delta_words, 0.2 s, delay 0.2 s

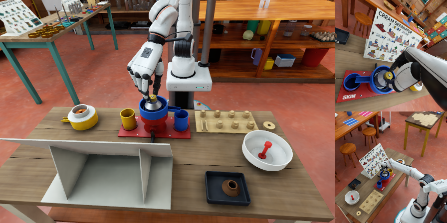R -71 406 581, 0 100 1, -53 0 -85, 16, tips 17 40 176, 22 91 178, 9 64 89, -14 61 80, -31 59 72. Camera 1328, -1 65 76, 100 2 0

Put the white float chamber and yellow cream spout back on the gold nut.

R left 7 up 34 away 1 tipaway 0 open 13t502491500i500509500m500498509r501496507l501496507
